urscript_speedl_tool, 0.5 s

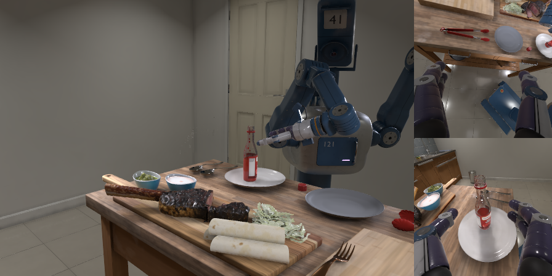R 194 233 1058, -81 35 48, 51 2 86, 91, tips 0 -55 145, 12 54 147, -12 54 147. L 718 136 938, -54 75 -39, -70 -14 70, 126, tips 0 75 145, 12 -74 147, -12 -74 147. Camera 384, 0 21 98, 100 0 0

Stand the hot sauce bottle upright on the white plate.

speedl(in_tool([0.067, -0.002, -0.049, 0.00, 0.01, 0.01]), a=5) # right
rq_move(69) # right
set_thumb([0.000, 0.000, 0.000]) # right
set_index([0.000, 0.000, 0.000]) # right
set_middle([0.000, 0.000, 0.000]) # right
speedl(in_tool([0.000, 0.000, 0.000, 0.00, 0.00, 0.00]), a=5) # left
rq_move(0) # left
set_thumb([0.000, 0.000, 0.000]) # left
set_index([0.000, 0.000, 0.000]) # left
set_middle([0.000, 0.000, 0.000]) # left
